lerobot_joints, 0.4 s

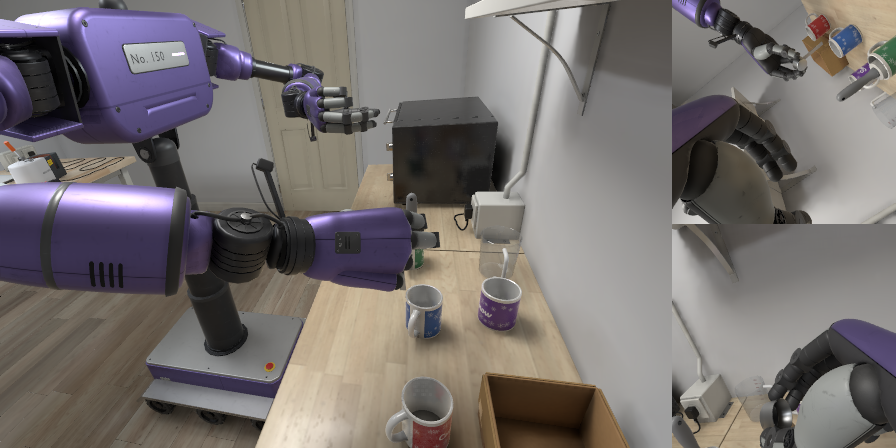R joints 77 67 -100 98 3 4 137, 846 -365 1113, 20 80 -56, 98 -14 16, 38, tips 26 49 218, 41 112 219, 11 115 219, -18 75 98, -39 73 89. L joints 66 49 -89 134 -26 -48 2, 736 100 1260, 100 0 -1, 0 100 0, 60, tips 26 -39 218, 41 -125 219, 11 -125 219, -17 -70 116, -37 -68 104. Torso joints 633. Camera 891 -961 1482, -24 84 -48, 97 22 -10
{"right_j1.pos": 77.1, "right_j2.pos": 67.2, "right_j3.pos": -99.5, "right_j4.pos": 97.9, "right_j5.pos": 3.3, "right_j6.pos": 3.8, "right_j7.pos": 136.7, "right_grip.pos": 22, "right_thumb_x.pos": 25.9, "right_thumb_y.pos": 49.4, "right_thumb_z.pos": 217.6, "right_index_x.pos": 41.2, "right_index_y.pos": 111.7, "right_index_z.pos": 219.3, "right_middle_x.pos": 11.3, "right_middle_y.pos": 114.7, "right_middle_z.pos": 219.3, "right_ring_x.pos": -17.7, "right_ring_y.pos": 75.1, "right_ring_z.pos": 98.1, "right_little_x.pos": -38.6, "right_little_y.pos": 73.1, "right_little_z.pos": 89.1, "left_j1.pos": 65.8, "left_j2.pos": 48.9, "left_j3.pos": -89.2, "left_j4.pos": 133.7, "left_j5.pos": -25.9, "left_j6.pos": -48.1, "left_j7.pos": 2.4, "left_grip.pos": 36, "left_thumb_x.pos": 26.4, "left_thumb_y.pos": -38.9, "left_thumb_z.pos": 218.1, "left_index_x.pos": 41.4, "left_index_y.pos": -124.6, "left_index_z.pos": 219.2, "left_middle_x.pos": 10.9, "left_middle_y.pos": -125.0, "left_middle_z.pos": 219.4, "left_ring_x.pos": -17.2, "left_ring_y.pos": -70.4, "left_ring_z.pos": 115.6, "left_little_x.pos": -37.1, "left_little_y.pos": -68.3, "left_little_z.pos": 104.3, "t1.pos": 632.6}

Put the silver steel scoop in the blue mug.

{"right_j1.pos": 91.2, "right_j2.pos": 59.6, "right_j3.pos": -115.9, "right_j4.pos": 92.7, "right_j5.pos": 11.2, "right_j6.pos": -1.5, "right_j7.pos": 145.2, "right_grip.pos": 14, "right_thumb_x.pos": 27.3, "right_thumb_y.pos": 66.5, "right_thumb_z.pos": 213.6, "right_index_x.pos": 40.4, "right_index_y.pos": 104.2, "right_index_z.pos": 217.6, "right_middle_x.pos": 10.5, "right_middle_y.pos": 106.6, "right_middle_z.pos": 216.4, "right_ring_x.pos": -17.8, "right_ring_y.pos": 75.3, "right_ring_z.pos": 97.6, "right_little_x.pos": -37.5, "right_little_y.pos": 72.5, "right_little_z.pos": 89.5, "left_j1.pos": 65.8, "left_j2.pos": 49.0, "left_j3.pos": -89.2, "left_j4.pos": 133.8, "left_j5.pos": -25.9, "left_j6.pos": -48.0, "left_j7.pos": 2.4, "left_grip.pos": 35, "left_thumb_x.pos": 26.4, "left_thumb_y.pos": -38.3, "left_thumb_z.pos": 218.1, "left_index_x.pos": 41.4, "left_index_y.pos": -124.6, "left_index_z.pos": 219.2, "left_middle_x.pos": 10.9, "left_middle_y.pos": -125.1, "left_middle_z.pos": 219.4, "left_ring_x.pos": -17.4, "left_ring_y.pos": -71.1, "left_ring_z.pos": 115.0, "left_little_x.pos": -36.8, "left_little_y.pos": -68.4, "left_little_z.pos": 104.0, "t1.pos": 632.6}
